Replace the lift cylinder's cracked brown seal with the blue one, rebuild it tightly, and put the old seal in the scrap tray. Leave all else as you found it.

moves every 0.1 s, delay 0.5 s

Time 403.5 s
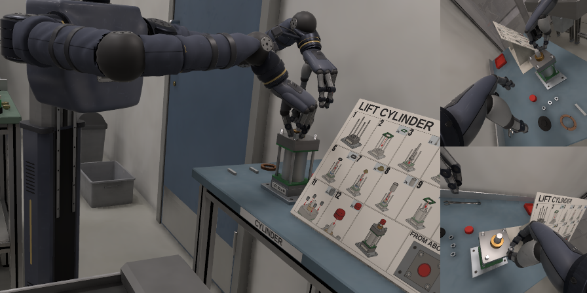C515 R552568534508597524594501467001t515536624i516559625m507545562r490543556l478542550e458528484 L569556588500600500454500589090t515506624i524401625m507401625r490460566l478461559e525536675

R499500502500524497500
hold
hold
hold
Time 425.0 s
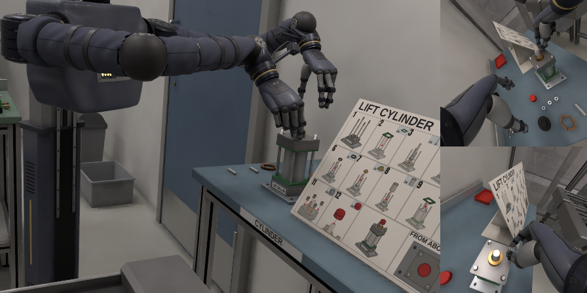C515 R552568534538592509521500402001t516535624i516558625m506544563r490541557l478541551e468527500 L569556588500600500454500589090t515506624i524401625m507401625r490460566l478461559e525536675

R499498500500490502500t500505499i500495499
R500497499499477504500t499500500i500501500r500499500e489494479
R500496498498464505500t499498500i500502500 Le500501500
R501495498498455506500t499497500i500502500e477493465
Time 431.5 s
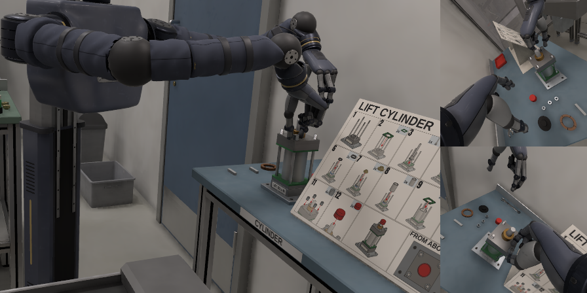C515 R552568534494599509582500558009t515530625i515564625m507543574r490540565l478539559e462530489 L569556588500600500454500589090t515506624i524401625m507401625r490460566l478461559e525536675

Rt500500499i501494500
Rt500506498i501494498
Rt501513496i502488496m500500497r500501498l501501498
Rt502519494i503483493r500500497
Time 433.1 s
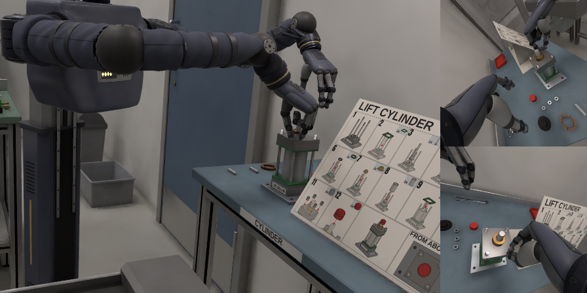C515 R552568534506597522596500473000t515536624i516558626m507544566r490540558l478541553e458524484 L569556588500600500454500589090t515506624i524401625m507401625r490460566l478461559e525536675

R497499503502549493500
R498499502500527496500
hold
hold
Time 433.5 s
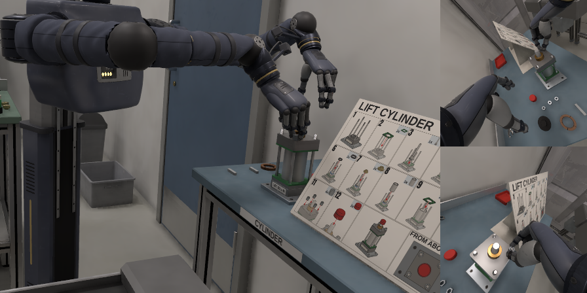C515 R552569534529594518552500415000t516536625i516558625m507544563r490541557l478542551e464524493 L569556588500600500454500589090t515506624i524401625m507401625r490460566l478461559e525536675

hold
R499498499500488502500t501511497i502489497r500501500
R500496498500475504500t500502500i500498500r500501500e487493476
R500495497499463505500t500499500i500501500r500499500e481492468
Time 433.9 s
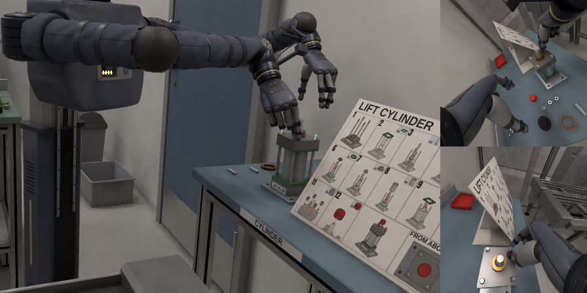C515 R552569534540591503509500400001t515536625i516558626m507545563r490542556l478542551e470525504 L570556588500600500454500589090t515506624i524401625m507401625r490460566l478461559e525536675

R501495498497455506500t500498499i500502499r500499500e477494466
R501496499496451506500t500497499i500503499e479498470
R502498499496450505500t500495500i500504500m500500502r500500501l500499501e482504475
R502500500495452504500i499503500m500500504r500499504
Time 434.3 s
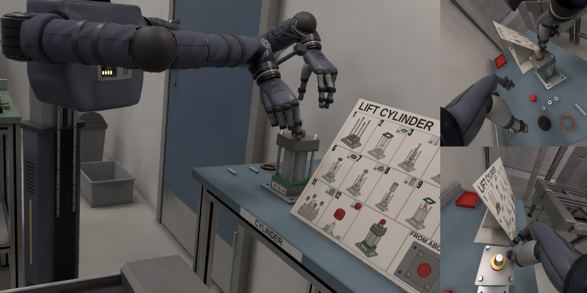C515 R552568534537592508521500402001t515536625i516559626m507545563r490542556l478542551e469525502 L570556588500600500454500589090t515506624i524401625m507401625r490460566l478461559e525536675

R502501500495455502500t500498500m499500505l501498505e492502490
R502501500495457501500m499499507r500499507l501499503
R501500500494458500500l501499506
R501502501494458500500i500499500m500501503r500500504
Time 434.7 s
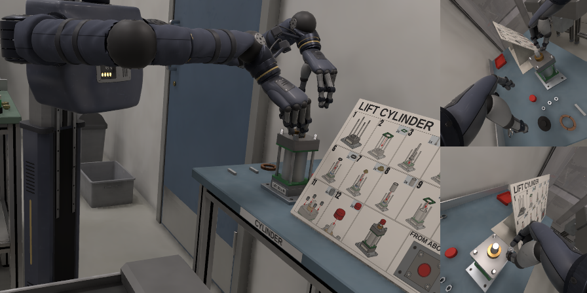C515 R552567534518596522577500436005t515533624i516562625m507545563r490541556l478542551e461522489 L569556587500600500454500589090t515506624i524401625m507401625r490460566l478461559e525537675

R501503501494457499500m500500502r500500502l500499504
R500504501495459497500m500500502r500500502l500500502
R500503501497474497500m500499503e509506510
Rm500500502
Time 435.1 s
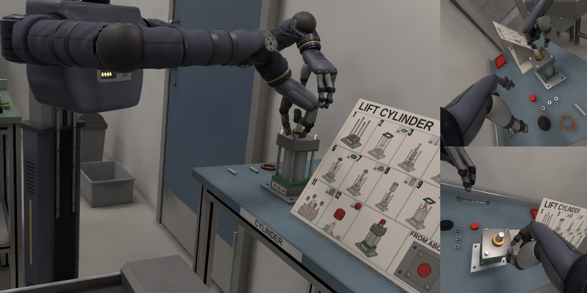C515 R552567534500598519600500498009t515530624i515565625m506544570r490540562l478540555e458524484 L569556588500600500454500589090t515506624i524401625m507401625r490460566l478461559e525536675

R499499500
R499500500500500500500
hold
hold
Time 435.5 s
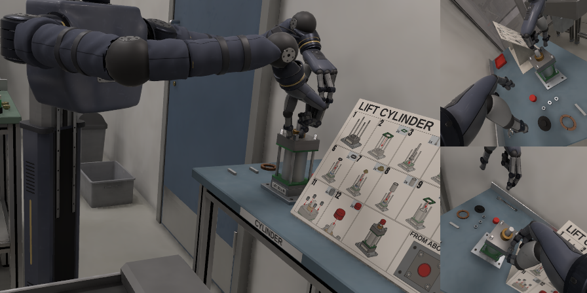C515 R552568534494599510584500555009t515530624i515564626m506544573r490540566l478539559e461530488 L569556588500600500454500589090t515506624i524401625m507401625r490460566l478461559e525536675

Rt500504500i501495500
hold
Rt500504500i501494500
Rt499504500i500495500
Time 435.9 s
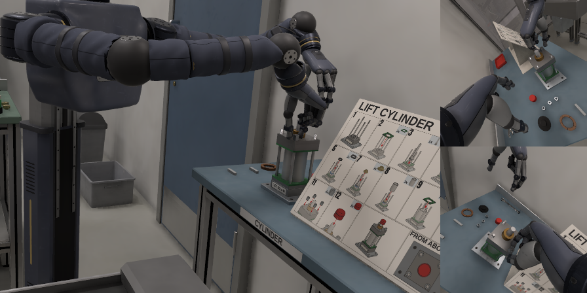C515 R552568534494599509582500558009t515530624i515564625m506544574r490540566l478539560e462530489 L569556588500600500454500589090t515506624i524401625m507401625r490460566l478461559e525536675

Rt500502499i500496499
Rt500508498i501491497m500500498r500500498l501500498
Rt501513495i502487494m500500497r500500497
Rt502515495i503486494m500500497l501500497
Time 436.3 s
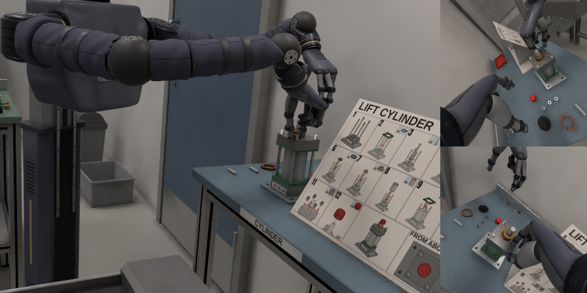C515 R552568534494599509582500558004t515533624i516560626m506544574r490540566l478539560e462530489 L569556588500600500454500589090t515506624i524401625m507401625r490460566l478461559e525536675

R499499499500503500500t502516494i503485494m500500497r500500497
R499499499502518501500t502516495m500500497r500500497l501500497
R499499498504533502500i502484494m500500497r500500497
R499499498506540502500t502517495i502483494m500500497r500500497l500500498
R499500498507542501500m500500497r500501497l500500498
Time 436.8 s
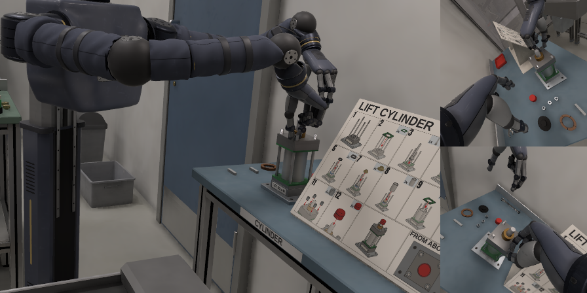C515 R552568534494599509582500558002t515534624i516558625m506544573r490540565l479539558e462530489 L569556588500600500454500589090t515506624i524401625m507401625r490460566l478461559e525536675

R499500498506542500500m500500497l500500498
R498500498506543499500t503516494m500500497r500501498l500501498
R497500499506544498500
R497500499506547497500m500501498r500501498l500501499
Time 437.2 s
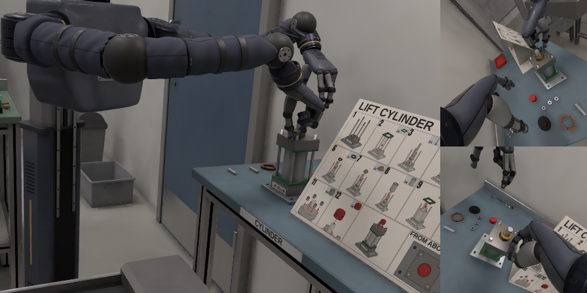C515 R552568534496599514596500528001t515535624i517558625m506544569r490540561l479539555e458527484 L569556588500600500454500589090t515506624i524401625m507401625r490460566l478461559e525536675

R497500500506551495500e517495522
R497500501505554493500
R497500502504557492500m500500499r499501499l500501499
R497500502502549493500e524503541
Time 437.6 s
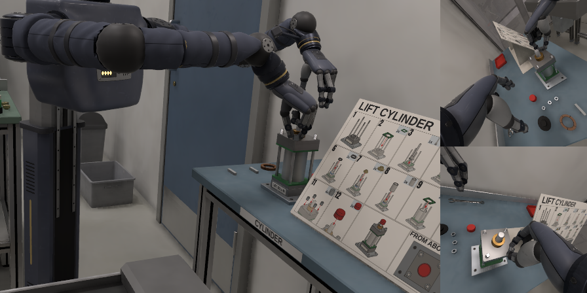C515 R552568534509597523594500465000t515536624i517558626m506544565r490541558l479540552e458523485 L569556588500600500454500589090t515506624i524401625m507401625r490460566l478461559e525536675

R497500501501527497500
hold
hold
hold
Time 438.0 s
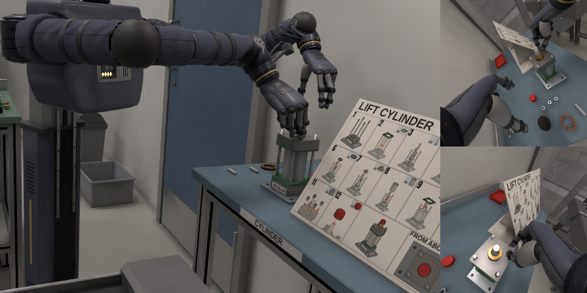C515 R552569534533593515543500409001t515535624i517558626m506545563r490542556l478541552e467523498 L569556588500600500454500589090t515506624i524401625m507401625r490460566l478461559e525536675

R498498499500488502500t500509497i501490496
R498496499499475504500t499502500i500498500
R499495498499462505500t499499500i500501500e481492468
R500495497498453506500t499498500i500502500
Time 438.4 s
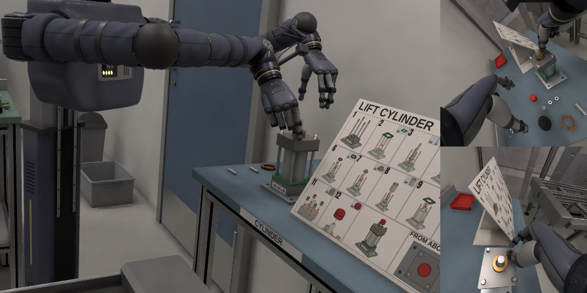C515 R552569534541591503509500400000t517536624i517557626m506545563r490542556l478542551e470524504 L570556588500600500454500589090t515506624i524401625m507401625r490460566l478461559e525536675

R500496498496450507500t500497499i500503499
R501497499495449506500t500497499i500503499
R502499500495451504500t500498500e485503481
R502499501495454502500i500501500e490500488
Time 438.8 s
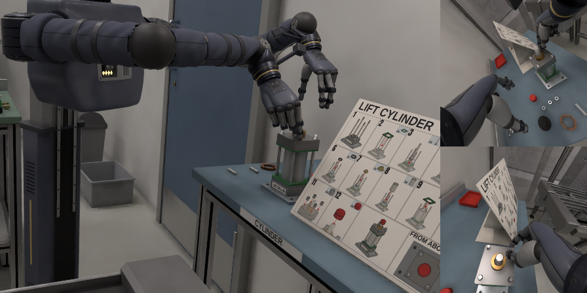C515 R552568534535593511532499405001t517536624i517559626m506545563r490542556l478542551e466522496 L570556588500600500454500589090t515506624i524401625m507401625r490460566l478461559e525536675

R501499501495455501500t499499500i499502500m500499504r500500503l500499503
R501500501495456500500t499499500m500499506r500499503
R502501500495457499500i499501500r500498507l501498506
R502502501495457498500t499499500r500500504
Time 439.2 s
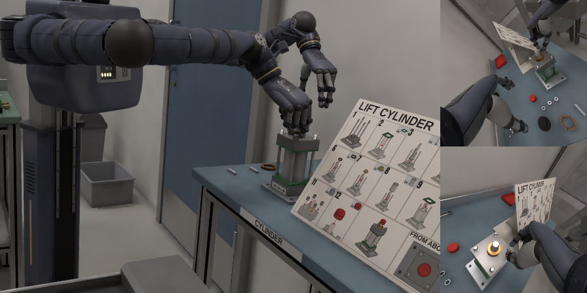C515 R551567534515596522582500443005t517533624i517561625m506545563r490542556l478542551e460522487 L569556587500600500454500589090t515506624i524401625m507401625r490460566l478461559e525537675

R501503501495460497500m500500502r500500504l500500503e510511513
R500502501497475497500t499499501m500500502l500500502
R499500501499491499500m500500502r500500502
Rm500500502r500500502
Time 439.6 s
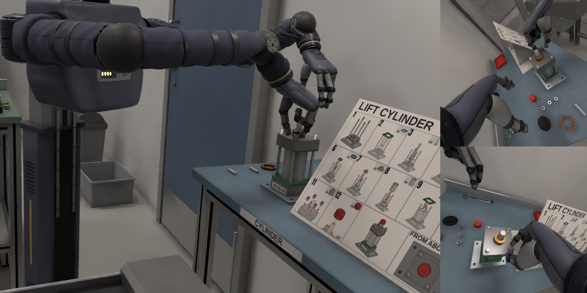C515 R551567534498598518600501507008t516531624i516563625m507544566r490542558l478541553e458525484 L569556588500600500454500589090t515506624i524401625m507401625r490460566l478461559e525536675

Rm500500502l501500501
Rt500505500i500497500m500500504r500499502
Rt500506500i500496500
Rt500506499i500496500
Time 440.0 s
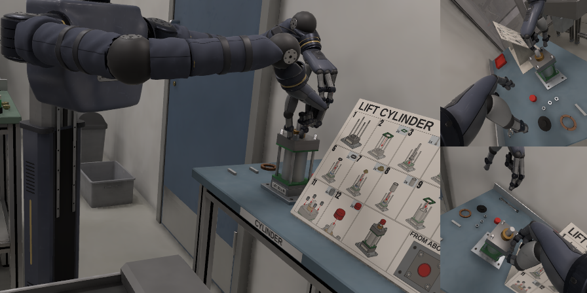C515 R552569534494599509582500557009t515530624i516564625m507544570r490541564l478540558e462530489 L569556588500600500454500589090t515506624i524401625m507401625r490460566l478461559e525536675

Rt500506499i500495500
Rt500502499i500499499
Rt500507498i501494498m500500499r500500499
Rt501512496i502489496m500500497r500500497l500500497
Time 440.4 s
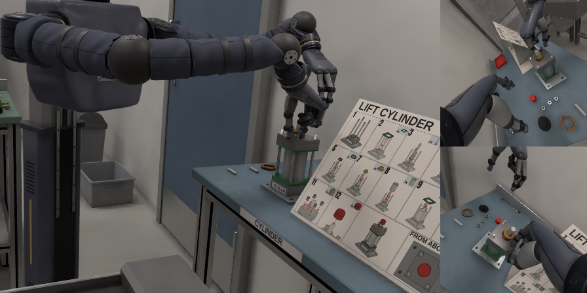C515 R552569534494599509582500557008t515530625i516563625m507544572r490541565l479539559e462530489 L569556588500600500454500589090t515506624i524401625m507401625r490460566l478461559e525536675

Rt501516495i502485495
R500499499500503500500i502486495m500500497r500500497l501500497
R500499498502517501500t501515495m500500497r500500497l501501498
R500499497504533502500t501516494i502486495m500500497l501501498
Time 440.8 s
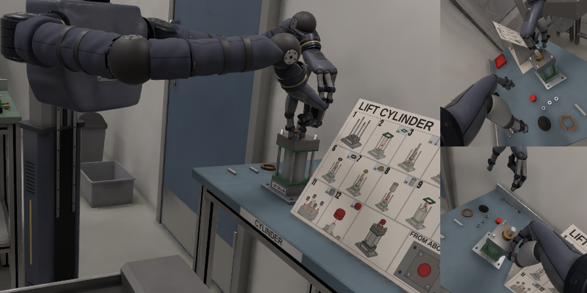C515 R552569534494599509582500557002t515535624i516560625m507544574r490540566l479539559e462530489 L569556588500600500454500589090t515506624i524401625m507401625r490460566l478461559e525536675

R500499497506541501500t502517494i503485495m500500497r500500497l500500498
R499499497506542500500m500500497l500500498e491491490
R498500497506542500500t501516494m500500497r500501497l500500498e498508496
R498500498506544499500e502514502 Le501503498
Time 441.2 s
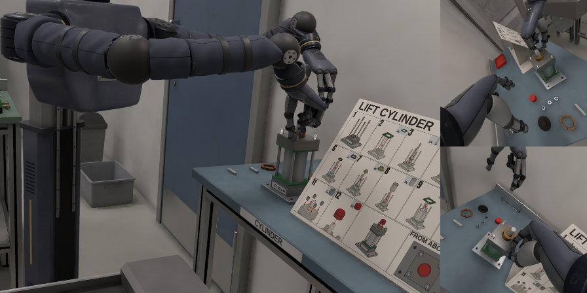C515 R552569535494599511587500548000t515536624i516558625m507544571r490540562l479540556e461529488 L569556588500600500454500589090t515506624i524401625m507401625r490460566l478461559e525536675

R498500498507547498500i501484493m500500497r500501498l500501498
R497499498506551496500
R497500499506555494500t502515495m500501497r500501498
R496500500505558493500e524500534
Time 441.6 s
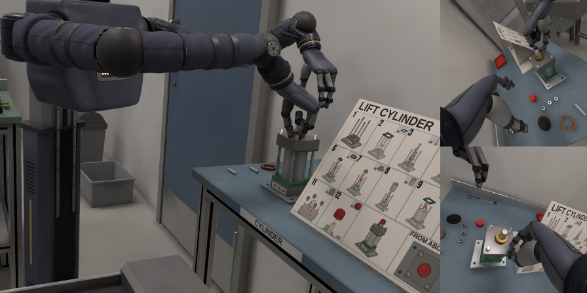C515 R552568534501598520600500497000t516537624i517559625m507544567r490540560l479540553e458526484 L569556588500600500454500589090t515506624i524401625m507401625r490460566l478461559e525536675

R495500501503558493500e528489544 Le500500500
R496499502501543494500t500516494i502485495r500502499l500501500e521489537
R496498501500520497500e511495520
hold
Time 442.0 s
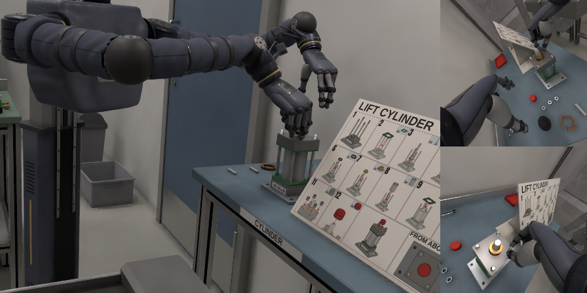C515 R552569534521595522573500431000t516537624i516558625m507544564r490541557l478541551e460530487 L570556588500600500454500589090t515506624i524401625m507401625r490460566l478461559e525537675

hold
R497499499500498501500t501515494i503486494
R497498499500492502500t500508498i501493498
R497497499500483503500t499500500i500501500
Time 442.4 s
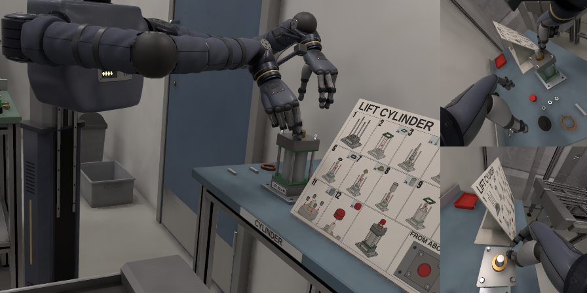C515 R552569534541591504510500401000t516537624i516558625m507545563r490543556l478542551e470527503 L570556588499600500454500589090t515506624i524401625m507401625r490460566l478461559e525536675

R499496498499468505500t499499500i499502500
R500495497498454507500t499498500i499503500e479493465
R500496498497448507500t499497500i499503500e475494464
R501498499496447506500t499495499i499505500m500499503r500498502l500499502e478499471
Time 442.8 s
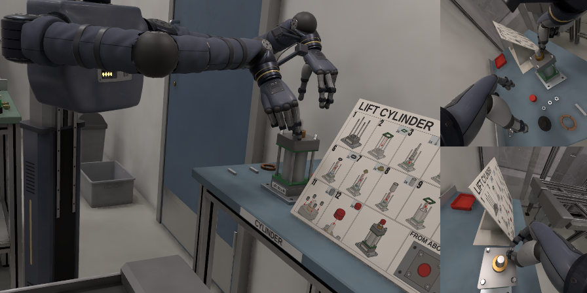C515 R552569534540592505513499401000t517536624i517558625m507545562r490543556l478542551e470527503 L570556588500600500454500589090t515506624i524401625m507401625r490460566l478461559e525537675

R502500501495449505500m500499504r500499504l500499503
R503499501494452503500m500499508r500498507l501498505e489499488 Le500499500
R502499501494454501500i500501500l500499503
R501498502495455500500m499500503r500500504l501498504
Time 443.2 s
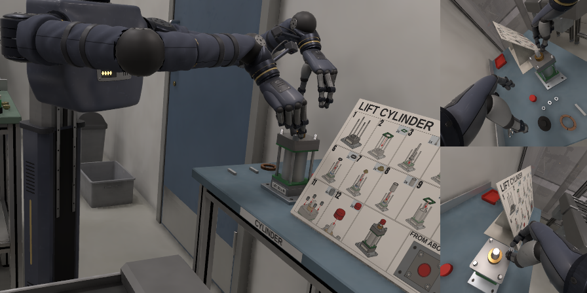C515 R551567534524595520566500425005t516533625i515561625m507545562r490543556l478542551e462525490 L569556587500600500454500589090t515506624i524401625m507401625r490460566l478461559e525536675

R501500501495455499500m499500502r500500502
R502500501495456498500m500500502r500500502l501499503
R501500502495459498500m500500502
R500497502497473498500m500500502r500500502e510502512
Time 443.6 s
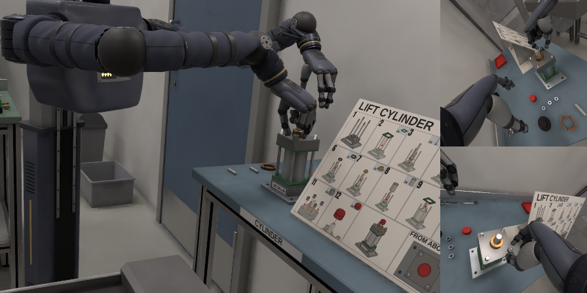C515 R552568534504598521598501479010t516529624i515565625m507543569r490541561l478540555e458525484 L569556588500600500454500589090t515506624i524401625m507401625r490460566l478461559e525537675

R500495501499489498500m500500502r500499501
R500496500499498499500m500500502
hold
hold
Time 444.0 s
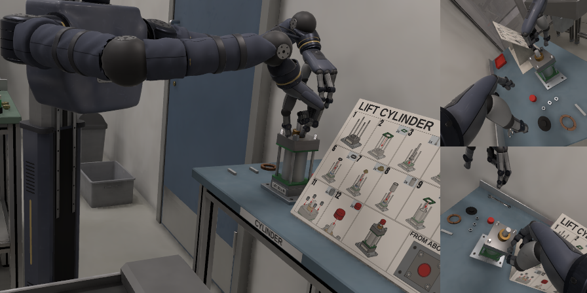C515 R552568534493599510587501550011t516529624i515566625m507543572r490541565l479539559e461531488 L569556587500600500454500589090t515506624i524401625m507401625r490460566l478461559e525537675

hold
R500503500
R499505499
R499505499
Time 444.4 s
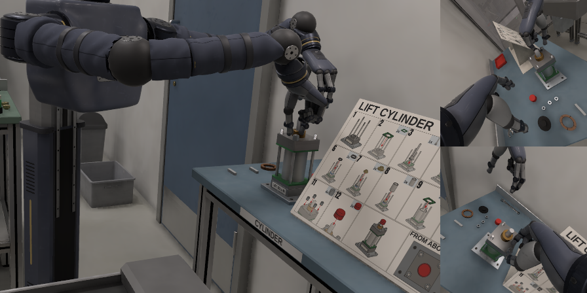C515 R552566534494599508582500558010t516529624i515566625m506543574r490540566l479539559e462530490 L569556588500600500454500589090t515506624i524401625m507401625r490460566l478461559e525536675

R500504500
hold
hold
R499500500
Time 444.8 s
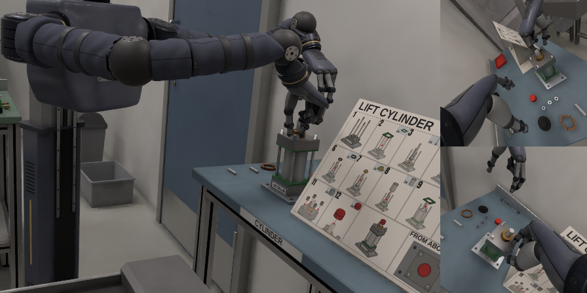C515 R552567534494599508582500558011t516529624i515566625m506543574r490540566l479539559e462530490 L569556588500600500454500589090t515506624i524401625m507401625r490460566l478461559e525536675

hold
Rt499502501i500496500
Rt499503501i500495500
Rt500504500i501495500
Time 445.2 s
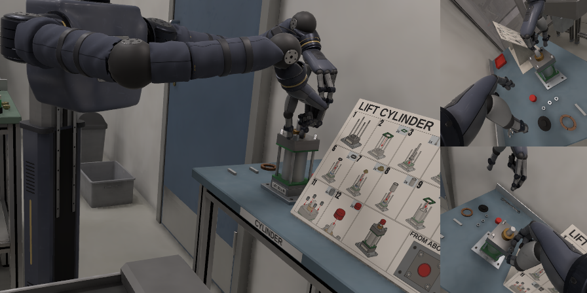C515 R552568534494599508582500557011t516529624i515566625m506543574r490540566l479539559e462531489 L569556588500600500454500589090t515506624i524401625m507401625r490460566l478461559e525536675

Rt500505500i501494500
Rt500505500i500496500
Rt500504500i500500499
Rt500503499i501495498
Rt501509497i502488496m500500498r500500498l500501499
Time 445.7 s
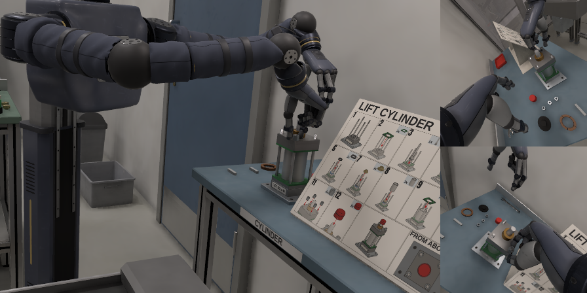C515 R552569534494599508582500557007t515531625i515562626m506543574r490540566l479539559e462531489 L569556588500600500454500589090t515506624i524401625m507401625r490460566l478461559e525536675

Rt501514494i503482494m500500497r500500497l500500497
Rt501516494i503481493m500500497l501500497
R500499499501503500500m500500497r500500497l501500497
R500499498503518501500i502484494m500500497r500500497
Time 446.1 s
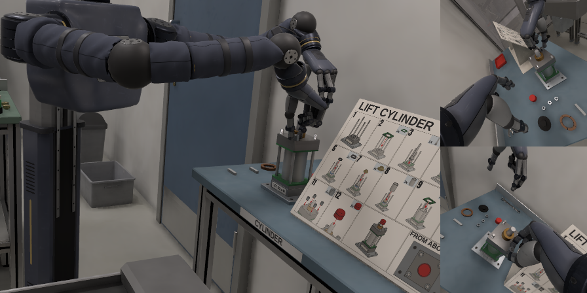C515 R552568534494599508582500557003t515534625i515560626m506543574r490540566l479539559e462531489 L569556588500600500454500589090t515506624i524401625m507401625r490460566l478461559e525536675

R500499497505535502500m500500497l500500498e489488485
R499499496506543502500t503516494m500500497r500500497l500500498
R498500496506543501500e492499491 Le500501500
R498500496506544499500m500500497r499501497l500501498e497508497 Le500500500
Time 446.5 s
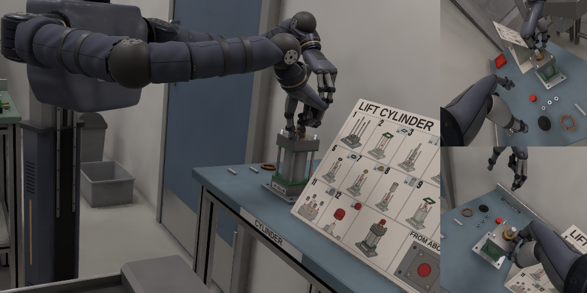C515 R552569535494599509583500556000t515535624i517557625m506544571r491540562l479539556e462532489 L569556588500600500454500589090t515506624i524401625m507401625r490460566l478461559e525536675

R498500496506546498500
R497500496506547498500m500500497
R496500497506550496500r500501499l500501499
R495500498505554495500
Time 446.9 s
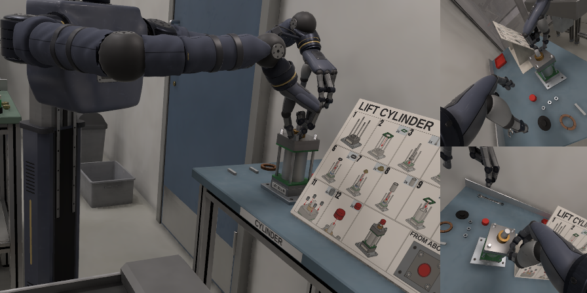C515 R552569535497598518599501511000t514536623i516558625m507544568r491540559l479539554e459528485 L569556588500600500454500589090t515506624i524401625m507401625r490460566l478461559e525536675

R495500499504556494500t503514496m500501498r500501499l500501499e524496533
R495500500503554493500e525489539
R495499500501536495500e517490529 Le499497502
R495499500500515498500r500502499e507494513
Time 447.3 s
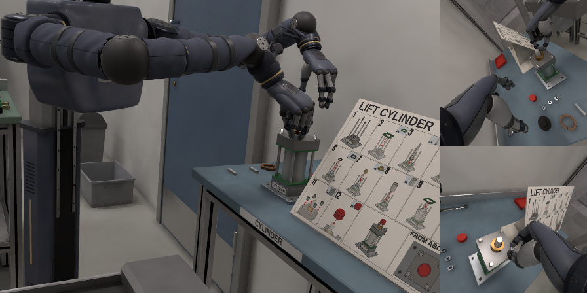C515 R552569535515596524584500446000t514537623i516558625m507544565r490541557l479540552e459530485 L569556588500600500454500589090t515506624i524401625m507401625r490460566l478461559e525536675

Re502500503
hold
hold
R498499500499492502500t503513495i502487495
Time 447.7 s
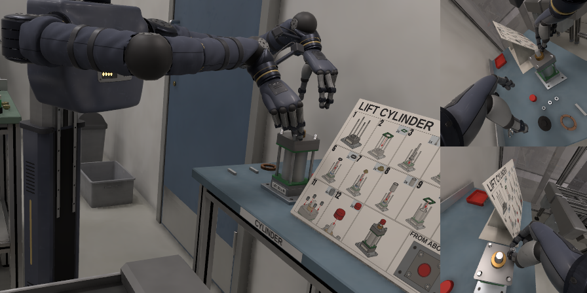C515 R552569534538592509523500403000t513536624i516558625m507545563r490542556l478541551e468528498 L570556588500600500454500589090t515506624i524401625m507401625r490460566l478461559e525536675

R499498499499482503500t501505499i501495499
R500497498499469505500t500499500i500501500e484495474
R500495498498457506500t499498500i500502500
R501496499496451506500t499497500i500502500
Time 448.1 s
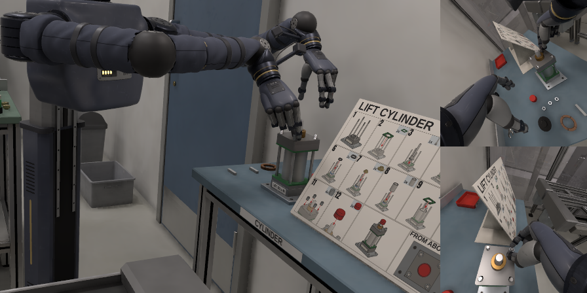C515 R552569534539592507517500401001t515535624i516557625m507545562r490543556l478542551e469527502 L569556587500600500454500589090t515506624i524401625m507401625r490460566l478461559e525535675

R502497500495449505500t499496500i499503500e480498475
R502498500494451504500t500495500i499505499m500500502r500499502l501498502
R502498500494453502500m500499507r500498506l501498506e490498489
R502499501495454501500m500499505r500498504l500499504
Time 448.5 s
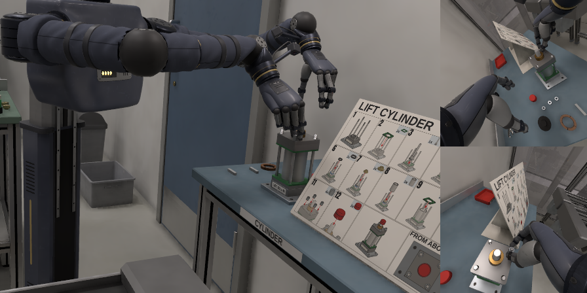C515 R552568534527594519557500418004t515533625i516560626m507545562r490543556l478542551e464526492 L569556588500600500454500589090t515506624i524401625m507401625r490460566l478461559e525536675

R502499501494455500500m499499507r500497504l500499503
R501500501494456499500i500499500m499500505r500498504l500500502
R501499501494457498500m500500505
R500499502495462497500l500500502
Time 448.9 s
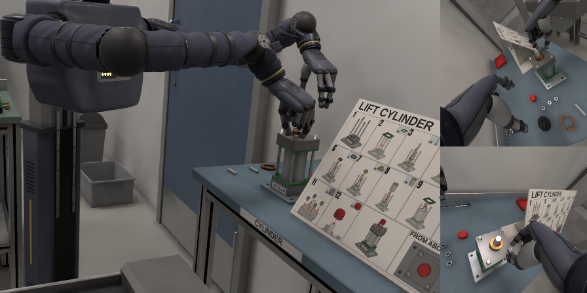C515 R552568534507597522595501468010t515529624i515564625m507545563r490542557l479540552e459526485 L569556588500600500454500589090t515506624i524401625m507401625r490460566l478461559e525536675

R500497501498478498500m500500502r500501502
R500496500l500500502
R499496499
Rl501500501
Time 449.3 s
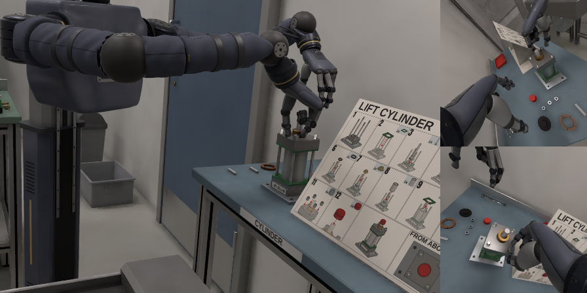C515 R552568534494599513594501533012t515528624i515566625m506543571r490539563l478539557e459528485 L569556588500600500454500589090t515506624i524401625m507401625r490460566l478461559e525536675

hold
hold
hold
R500500500 Lt500501500i498498500m499509499
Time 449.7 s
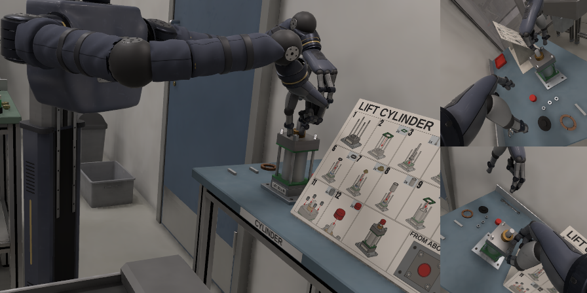C515 R552566534494599509582500558011t515528624i515565625m506543574r490540566l478539559e462531489 L569556588500600500454500589090t515506624i524401625m507401625r490460566l478461559e525536675

Lt500503499i495496499m498529491
Lt500505499i493495499m499548470
Lt500505499i494496499m500543458
Lm502524464
hold
Lm500502493
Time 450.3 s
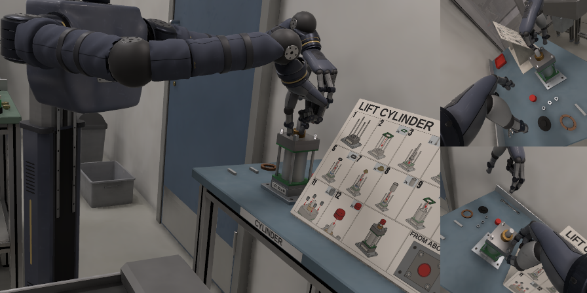C515 R552566534494599509582500557011t515528624i515565625m506543574r490540566l479539559e462531489 L569556588500600500454500589090t515506624i523400625m506403625r490460566l478461559e525536675

Lm500501495
hold
Le499492503
Le498484506
